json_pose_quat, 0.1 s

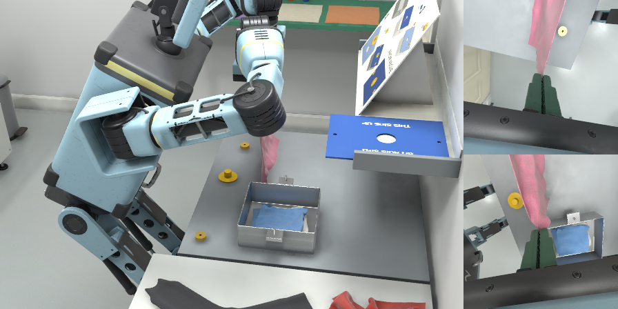R 344 14 270, 0 0 -100, 100 -5 0, 2. L 350 275 266, 0 0 -100, -100 4 0, 2. Base. Camera 498 -1455 1041, -13 84 -53, 99 13 -2
{"right": {"position": [0.344, 0.014, 0.270], "rotation": [0.000, -0.726, -0.688, -0.002], "gripper": 0.002}, "left": {"position": [0.350, 0.275, 0.266], "rotation": [0.001, 0.691, -0.723, 0.001], "gripper": 0.002}, "base": [0.000, 0.000, 0.000]}

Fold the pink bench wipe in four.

{"right": {"position": [0.345, 0.015, 0.290], "rotation": [0.000, -0.714, -0.700, -0.002], "gripper": 0.000}, "left": {"position": [0.343, 0.276, 0.287], "rotation": [0.003, 0.704, -0.710, -0.005], "gripper": 0.005}}
